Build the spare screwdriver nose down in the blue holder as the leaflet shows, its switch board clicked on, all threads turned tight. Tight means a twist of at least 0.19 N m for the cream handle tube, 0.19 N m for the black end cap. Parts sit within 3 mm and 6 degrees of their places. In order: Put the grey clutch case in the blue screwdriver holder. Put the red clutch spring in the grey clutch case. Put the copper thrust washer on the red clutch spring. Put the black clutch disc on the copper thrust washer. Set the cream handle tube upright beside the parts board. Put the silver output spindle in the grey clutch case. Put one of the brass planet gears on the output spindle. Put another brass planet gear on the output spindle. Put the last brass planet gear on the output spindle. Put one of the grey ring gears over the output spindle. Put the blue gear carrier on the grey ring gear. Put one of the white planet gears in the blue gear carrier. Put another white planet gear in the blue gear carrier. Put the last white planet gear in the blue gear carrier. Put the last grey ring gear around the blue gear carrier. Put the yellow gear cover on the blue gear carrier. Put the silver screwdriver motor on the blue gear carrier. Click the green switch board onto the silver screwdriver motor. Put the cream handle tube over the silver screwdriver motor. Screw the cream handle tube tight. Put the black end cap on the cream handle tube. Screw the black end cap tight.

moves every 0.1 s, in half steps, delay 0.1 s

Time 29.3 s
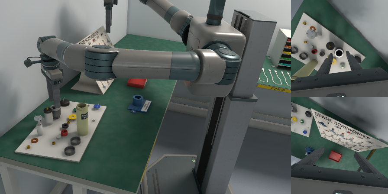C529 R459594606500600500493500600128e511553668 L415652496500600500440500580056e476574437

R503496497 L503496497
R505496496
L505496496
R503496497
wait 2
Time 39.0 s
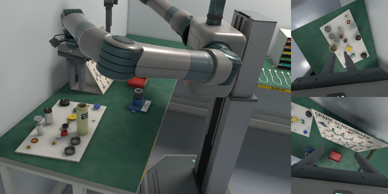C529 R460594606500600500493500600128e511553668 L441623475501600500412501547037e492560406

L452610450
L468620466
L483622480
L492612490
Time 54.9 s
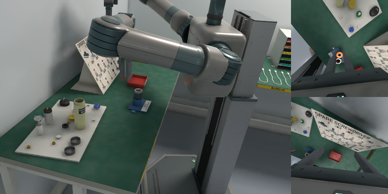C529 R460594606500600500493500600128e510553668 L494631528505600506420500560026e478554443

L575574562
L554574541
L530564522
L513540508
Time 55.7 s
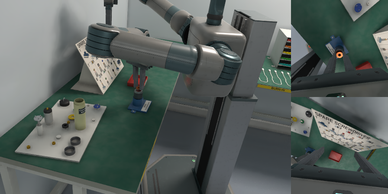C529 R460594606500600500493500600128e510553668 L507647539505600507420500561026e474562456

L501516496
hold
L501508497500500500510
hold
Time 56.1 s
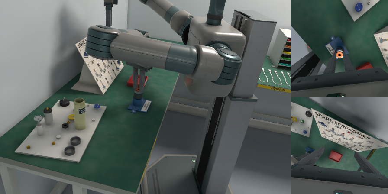C529 R460594606500600500493500600128e510553668 L507649539505600507420500561036e474564456

hold
hold
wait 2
L496482493500498500500
L484468484500496500500
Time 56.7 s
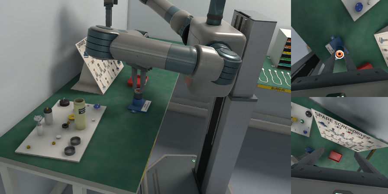C529 R460594606500600500493500600128e510553668 L506649539505600507420500561036e474564456

L458464463500488500500
L432472440498478501500
L409486422496466499500e518488401
L397496412496458499500
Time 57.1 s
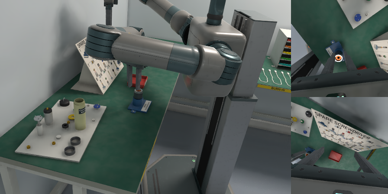C529 R460594606500600500493500600128e510553668 L497644531505600506414501552036e476561445

L392504407496454499500
L389510406494452500500
L389514406494452500500
L389516406494452502500
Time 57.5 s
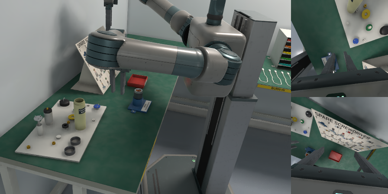C529 R460594606500600500493500600128e510553668 L478646515504600505404503526036e480562429

L390518408494452502500e521510443
L389520406495452504500
L390520408495452504500
L392522407495452504500
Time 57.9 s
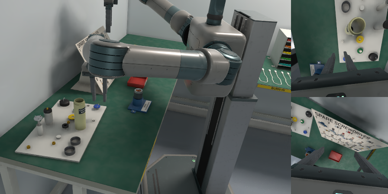C529 R460594606500600500493500600128e510553668 L458649500502600503400503498036e484564419

L392526407497452503500
L394530408497452503500
L397538412497456503500
L407544421497464503500e497528499
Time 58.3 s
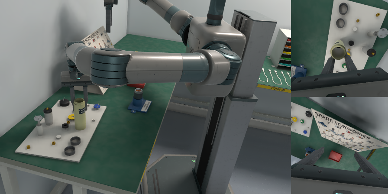C529 R460594606500600500493500600128e511553668 L440654485501600501405502470037e486569414

L432548440497476503500
L458548463
L482532485
hold
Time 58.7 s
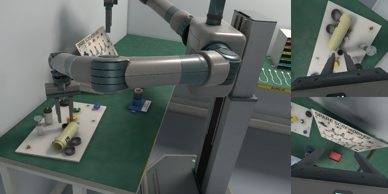C529 R460594606500600500493500600128e511553668 L431662477501600500408501460036e485573414

hold
L502500499
hold
hold
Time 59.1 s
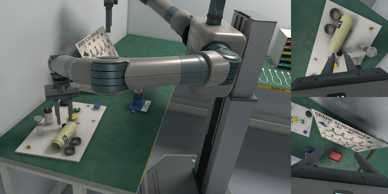C529 R460594606500600500493500600128e511553668 L430663477500600500408500460036e485574415

L502498499
hold
hold
L503498501
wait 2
L502498499
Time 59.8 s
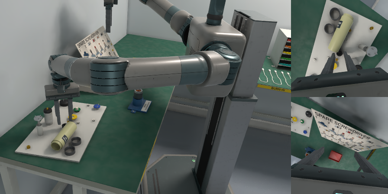C529 R460594606500600500493500600128e511553668 L430663477500600500408500461036e485574415

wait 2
L501506497
L501516497
L502522499
L502522499
L502514499
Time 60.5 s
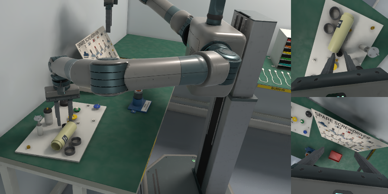C529 R460594606500600500493500600128e511553668 L430666477500600500408500461036e485575415

hold
hold
hold
L504498499500498500487
hold
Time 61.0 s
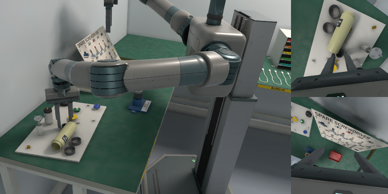C529 R460594606500600500493500600128e511553668 L430667477500600500408500461036e485576415

hold
L501498497
L501496497
L504482501500500500496
L511464507
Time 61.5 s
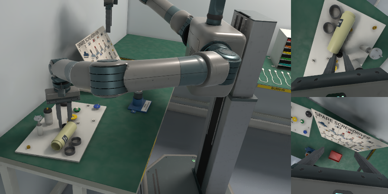C529 R460594606500600500493500600128e511553668 L430667477500600500408500460027e485576415

L531448524
L554442543
L579444560500502500500
L593450573
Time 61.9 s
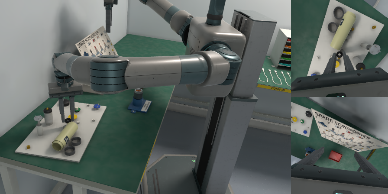C529 R460594606500600500493500600128e511553668 L436659482500600500408500460027e485570415

L600458579e493464523
L602464580
L602466580
L605468581
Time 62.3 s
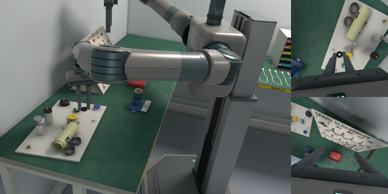C529 R460594606500600500493500600128e511553668 L452652495499600500408499460027e484564419

L605470581
L605472581
L605472581502502499500e481472565
L605474581
